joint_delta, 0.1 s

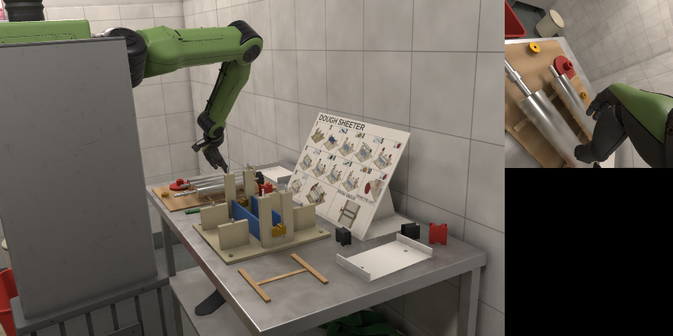R joints -52 100 100 -32 85, 414 -557 103, 2 -44 -90, 100 -2 3, 55, tips 15 12 124, 21 82 125, 4 82 125, -12 82 121. Torso joints 815. Base. Camera -917 122 533, 82 -50 -28, -53 -84 -6

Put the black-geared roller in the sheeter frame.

R504488450607549501t500500500i500500500m500500500r500500500 T499 B500500500
